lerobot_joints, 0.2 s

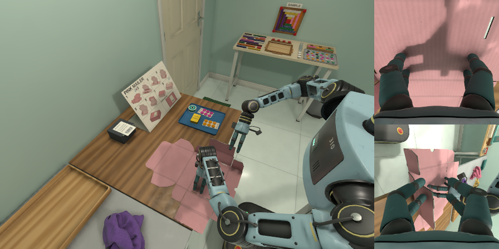R joints 16 66 -45 119 98 -50 -63, 356 -126 903, 2 74 -68, 2 68 74, 41, tips 18 -28 131, 19 28 131, -19 28 131, -19 -30 131. L joints 46 12 -74 72 48 -82 -34, 454 30 774, 0 1 -100, 2 100 1, 112, tips 19 66 131, 19 -66 131, -19 -66 131, -19 66 131. Torso joints 753. Base. Camera 343 461 1636, 29 -62 -72, -90 -43 0
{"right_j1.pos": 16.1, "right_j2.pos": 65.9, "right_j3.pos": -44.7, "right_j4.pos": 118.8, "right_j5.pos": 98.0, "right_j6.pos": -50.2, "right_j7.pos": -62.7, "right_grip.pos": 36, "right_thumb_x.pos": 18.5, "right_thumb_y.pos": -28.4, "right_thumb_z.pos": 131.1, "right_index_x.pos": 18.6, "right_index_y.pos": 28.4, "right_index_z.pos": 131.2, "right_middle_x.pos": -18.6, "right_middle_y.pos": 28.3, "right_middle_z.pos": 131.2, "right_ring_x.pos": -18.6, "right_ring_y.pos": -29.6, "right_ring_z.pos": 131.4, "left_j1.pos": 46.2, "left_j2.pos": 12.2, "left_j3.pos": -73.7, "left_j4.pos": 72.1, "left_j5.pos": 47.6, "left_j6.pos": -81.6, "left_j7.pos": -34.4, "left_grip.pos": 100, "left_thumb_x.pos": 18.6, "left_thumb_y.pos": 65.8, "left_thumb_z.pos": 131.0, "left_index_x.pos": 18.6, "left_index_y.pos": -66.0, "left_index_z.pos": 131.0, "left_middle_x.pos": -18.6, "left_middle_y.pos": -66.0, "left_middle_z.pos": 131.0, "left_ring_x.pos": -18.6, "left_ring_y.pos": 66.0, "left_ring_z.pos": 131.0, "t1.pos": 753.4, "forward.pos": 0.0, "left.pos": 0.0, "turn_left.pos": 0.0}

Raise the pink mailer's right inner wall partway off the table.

{"right_j1.pos": 20.8, "right_j2.pos": 56.1, "right_j3.pos": -49.4, "right_j4.pos": 119.4, "right_j5.pos": 86.2, "right_j6.pos": -51.6, "right_j7.pos": -50.9, "right_grip.pos": 36, "right_thumb_x.pos": 18.5, "right_thumb_y.pos": -28.6, "right_thumb_z.pos": 131.2, "right_index_x.pos": 18.6, "right_index_y.pos": 27.9, "right_index_z.pos": 131.5, "right_middle_x.pos": -18.6, "right_middle_y.pos": 28.9, "right_middle_z.pos": 131.5, "right_ring_x.pos": -18.6, "right_ring_y.pos": -25.9, "right_ring_z.pos": 131.3, "left_j1.pos": 46.1, "left_j2.pos": 11.0, "left_j3.pos": -74.4, "left_j4.pos": 70.0, "left_j5.pos": 47.0, "left_j6.pos": -81.4, "left_j7.pos": -34.4, "left_grip.pos": 90, "left_thumb_x.pos": 18.6, "left_thumb_y.pos": 64.1, "left_thumb_z.pos": 131.7, "left_index_x.pos": 18.6, "left_index_y.pos": -60.1, "left_index_z.pos": 133.3, "left_middle_x.pos": -18.6, "left_middle_y.pos": -62.0, "left_middle_z.pos": 133.0, "left_ring_x.pos": -18.6, "left_ring_y.pos": 62.2, "left_ring_z.pos": 133.0, "t1.pos": 752.7, "forward.pos": 0.0, "left.pos": 0.1, "turn_left.pos": 0.0}
